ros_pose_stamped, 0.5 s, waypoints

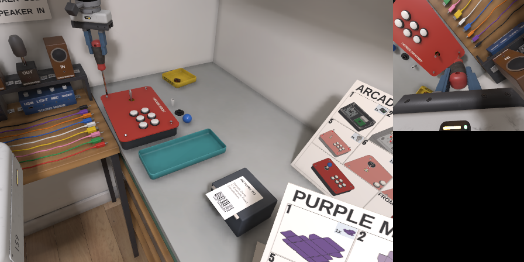R 430 493 231, 0 1 -100, -84 55 0, 31. Base. Camera 319 -346 554, 40 66 -63, 88 -48 6
pose: {position: {x: 0.4298, y: 0.4933, z: 0.2305}, orientation: {x: -0.476, y: 0.879, z: 0.003, w: 0.003}}
gripper: {position: 0.0310}
base: {forward: 0.0000, left: 0.0000, turn_left: 0.000}

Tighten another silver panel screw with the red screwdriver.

pose: {position: {x: 0.4307, y: 0.4960, z: 0.2308}, orientation: {x: -0.879, y: 0.476, z: -0.001, w: 0.004}}
gripper: {position: 0.0216}
base: {forward: -0.0002, left: 0.0000, turn_left: 0.000}
